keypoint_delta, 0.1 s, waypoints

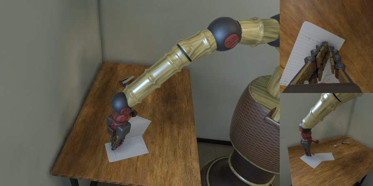R -80 815 643, -12 99 11, -72 -16 67, 12. Camera 834, 2 62 78, 100 -3 0

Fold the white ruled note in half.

R499492500530507472472495526
